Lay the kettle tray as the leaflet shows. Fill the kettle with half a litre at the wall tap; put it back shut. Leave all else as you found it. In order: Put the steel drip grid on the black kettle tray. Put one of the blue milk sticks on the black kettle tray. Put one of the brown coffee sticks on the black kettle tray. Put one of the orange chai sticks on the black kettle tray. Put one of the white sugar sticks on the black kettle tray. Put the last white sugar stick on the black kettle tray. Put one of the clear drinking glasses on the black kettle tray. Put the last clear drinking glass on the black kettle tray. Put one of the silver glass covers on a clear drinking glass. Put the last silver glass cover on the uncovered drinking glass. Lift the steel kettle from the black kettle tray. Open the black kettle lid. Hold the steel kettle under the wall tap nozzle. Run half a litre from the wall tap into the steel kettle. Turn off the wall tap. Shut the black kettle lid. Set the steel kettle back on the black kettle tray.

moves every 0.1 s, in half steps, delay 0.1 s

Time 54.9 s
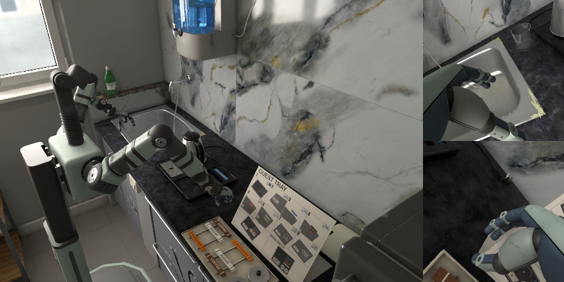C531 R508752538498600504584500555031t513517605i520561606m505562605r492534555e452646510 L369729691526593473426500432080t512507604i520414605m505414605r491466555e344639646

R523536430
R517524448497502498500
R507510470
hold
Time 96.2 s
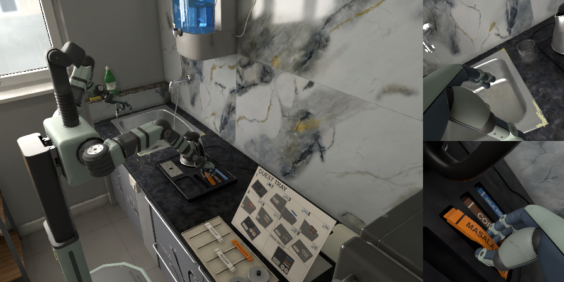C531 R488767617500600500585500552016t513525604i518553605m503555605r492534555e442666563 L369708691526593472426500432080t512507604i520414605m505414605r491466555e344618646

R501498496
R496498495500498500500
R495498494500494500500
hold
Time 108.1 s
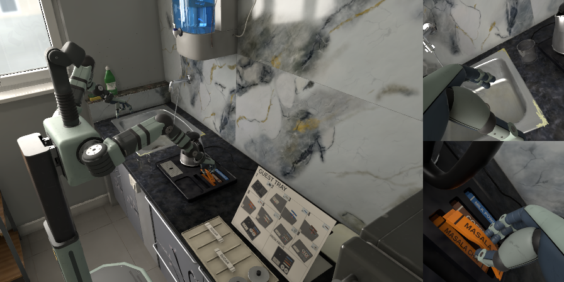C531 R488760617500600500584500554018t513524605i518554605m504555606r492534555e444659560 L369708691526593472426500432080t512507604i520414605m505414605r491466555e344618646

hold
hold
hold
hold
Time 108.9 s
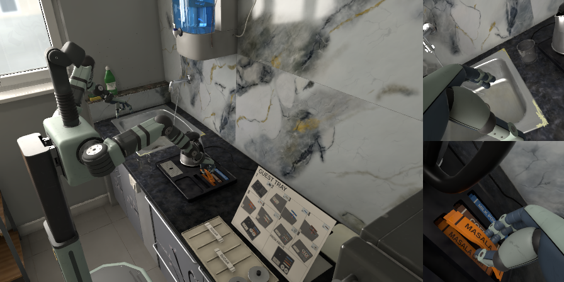C531 R488760617500600500584500554018t513524605i518554605m504555606r492534555e444660560 L369708691526593472426500432080t512507604i520414605m505414605r491466555e344618646

hold
hold
hold
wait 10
R501504498500494500500
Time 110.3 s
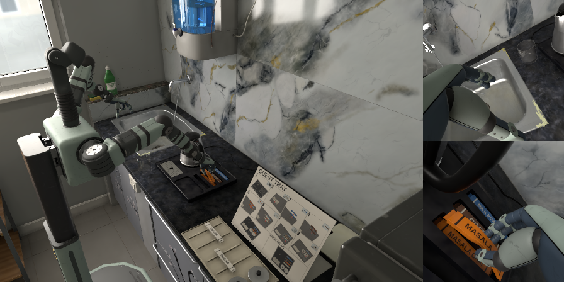C531 R488760617500600500584500554018t513524605i518554605m504555606r492534555e444660560 L369708691526593472426500432080t512507604i520414605m505414605r491466555e344618646

R504510501500488500500
R506518499500490500500
R504522498500494500500
R501522498
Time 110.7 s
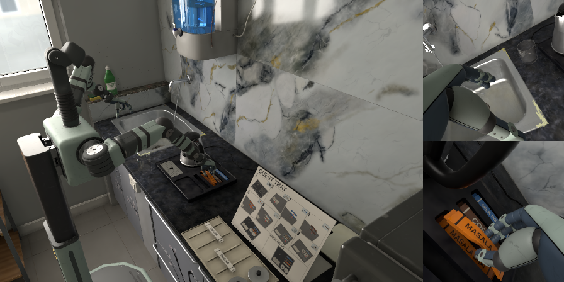C531 R489764617500600500580500560018t513524605i518554605m504555606r492534555e445664560 L369708691526593472426500432080t512507604i520414605m505414605r491466555e344618646

R497520498
R495510494
R492502491
R492498491
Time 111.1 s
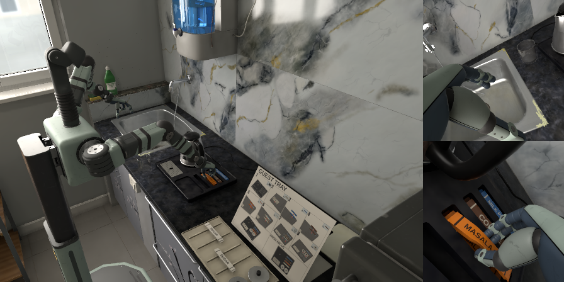C531 R488767617500600500580500560018t513524605i518554605m504555606r492534555e445666560 L369708691526593472426500432080t512507604i520414605m505414605r491466555e344618646

R490498490
R495498494
R500498497
R503500500
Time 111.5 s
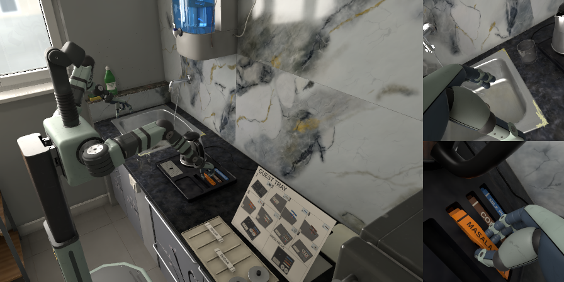C531 R487767616500600500580500560018t513524605i518554605m504555606r492534555e445665560 L369708691526593472426500432080t512507604i520414605m505414605r491466555e344618646

R504500501
hold
hold
hold
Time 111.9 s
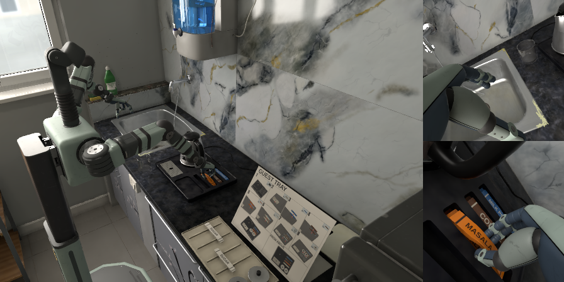C531 R488767616500600500580500560018t513524605i518554605m504555606r492534555e445665560 L369708691526593472426500432080t512507604i520414605m505414605r491466555e344618646

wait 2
Rt499500500
Rt499496500i502504500m502503500
R500494497t499491500i502508500m502507500
R500474497t500492500
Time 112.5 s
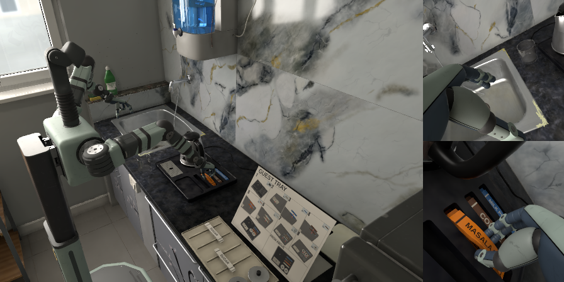C531 R488766616500600500580500560028t512519605i519559605m505559606r492534555e445665560 L369708691526593472426500432080t512507604i520414605m505414605r491466555e344618646

R499454494t500496500
R500442477499502502500
R502442457498502503500
R507448433499502504500
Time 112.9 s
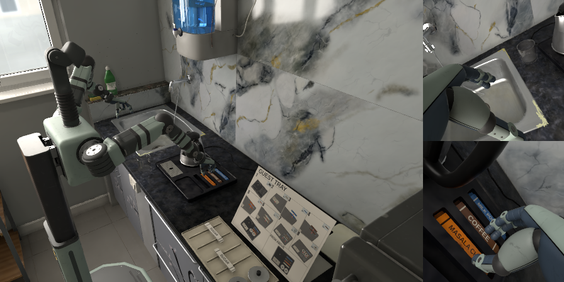C531 R488754610499600499581501559033t512517605i520562605m506562606r492534555e446653557 L369708691526593472426500432080t512507604i520414605m505414605r491466555e344618646

R513458412499504504500
R513470402
R515480399499502502500
R515486399500502503500
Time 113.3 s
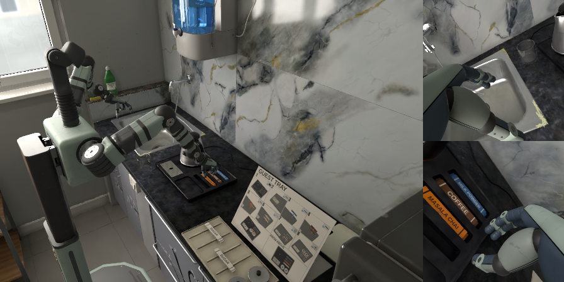C531 R491749592497600499582503557033t512517605i520562605m506562606r492534555e451641545 L369708691526593473426500432080t512507604i520414605m505414605r491466555e344618646

R515490399500502503500e524478431
R515494399499502502500e523484432
R515498399e519488434
R517502398500502500500e518494436
